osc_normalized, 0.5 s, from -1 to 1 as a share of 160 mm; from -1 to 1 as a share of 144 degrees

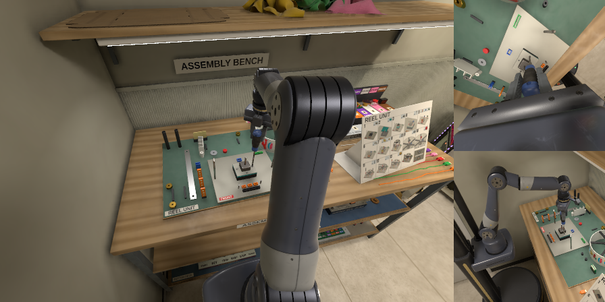R 531 -120 225, 0 1 -100, -65 -76 -1, 31. Base. Camera 20 133 688, 70 -18 -70, -25 -97 0

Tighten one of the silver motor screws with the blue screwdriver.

[-0.019, -0.014, -0.001, 0.001, 0.002, -0.181, 0.61, 0.000, 0.000, 0.000]
